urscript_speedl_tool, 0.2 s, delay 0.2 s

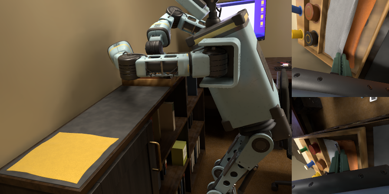R 65 380 1436, 21 82 54, -30 58 -76, 2. L -110 382 1505, 21 82 54, -30 57 -76, 2. Base. Camera 429, -3 33 94, 100 10 0

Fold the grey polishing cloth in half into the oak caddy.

speedl(in_tool([0.001, 0.014, 0.008, -0.03, 0.00, 0.00]), a=5) # right
rq_move(255) # right
speedl(in_tool([0.001, 0.018, 0.008, -0.05, -0.02, 0.02]), a=5) # left
rq_move(255) # left
set_base([0.000, 0.000, 0.00])
